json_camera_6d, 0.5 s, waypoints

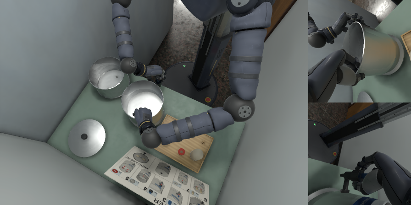R 23 -112 976, 32 62 72, 78 -60 16, 27, tips 14 25 124, 24 68 125, 7 67 125, -10 40 64, -21 39 57. L -65 83 850, -41 27 87, -10 94 -34, 0, tips 15 -41 124, 24 -53 125, 5 -54 125, -10 -43 56, -22 -42 51. Base. Camera 995, -6 -34 -94
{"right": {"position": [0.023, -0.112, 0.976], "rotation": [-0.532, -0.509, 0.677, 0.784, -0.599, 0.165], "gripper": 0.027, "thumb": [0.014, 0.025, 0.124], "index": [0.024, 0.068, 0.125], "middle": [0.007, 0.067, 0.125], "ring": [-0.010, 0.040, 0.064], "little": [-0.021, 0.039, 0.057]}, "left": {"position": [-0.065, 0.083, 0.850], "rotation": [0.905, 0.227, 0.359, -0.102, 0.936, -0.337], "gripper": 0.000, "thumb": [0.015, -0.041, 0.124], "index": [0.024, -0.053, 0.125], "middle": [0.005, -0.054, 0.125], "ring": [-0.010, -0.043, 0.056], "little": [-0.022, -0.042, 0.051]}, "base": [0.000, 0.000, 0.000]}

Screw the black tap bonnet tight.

{"right": {"position": [0.024, -0.113, 0.975], "rotation": [-0.093, -0.690, 0.718, 0.989, -0.146, -0.012], "gripper": 0.012, "thumb": [0.017, 0.045, 0.118], "index": [0.022, 0.058, 0.123], "middle": [0.005, 0.058, 0.123], "ring": [-0.010, 0.040, 0.059], "little": [-0.021, 0.039, 0.053]}, "left": {"position": [-0.065, 0.082, 0.850], "rotation": [0.906, 0.227, 0.359, -0.101, 0.936, -0.338], "gripper": 0.000, "thumb": [0.017, -0.061, 0.117], "index": [0.022, -0.046, 0.122], "middle": [0.005, -0.044, 0.120], "ring": [-0.010, -0.043, 0.056], "little": [-0.022, -0.042, 0.051]}, "base": [0.000, 0.000, 0.000]}
